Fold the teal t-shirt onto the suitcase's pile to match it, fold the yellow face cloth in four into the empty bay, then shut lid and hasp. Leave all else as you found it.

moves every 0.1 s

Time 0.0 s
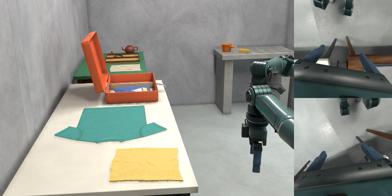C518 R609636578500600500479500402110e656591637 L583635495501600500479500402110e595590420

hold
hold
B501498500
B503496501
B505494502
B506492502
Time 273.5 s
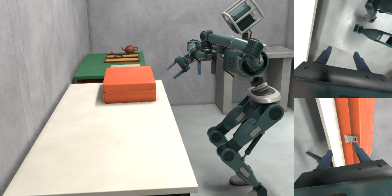C518 R535645827422561484441420488070e583611911 L581624737500600500597500525070e630579681

R504498501500499499500
hold
hold
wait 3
R499500499
hold
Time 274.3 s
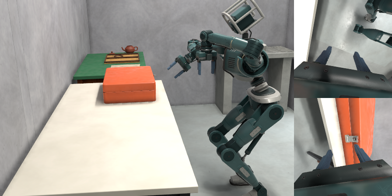C518 R536644827423561484440421488070e583611911 L581624737500600500597500525070e630579681

hold
hold
hold
hold
hold
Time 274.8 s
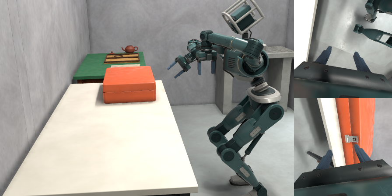C518 R536644827423561484440421488070e583611911 L581624737500600500597500525070e630579681

hold
hold
hold
hold
hold
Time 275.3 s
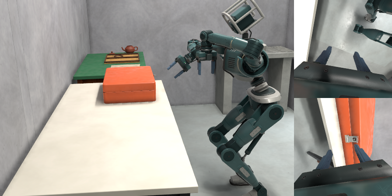C518 R536644827423561484440421488070e583611911 L581624737500600500597500525070e630579681

done
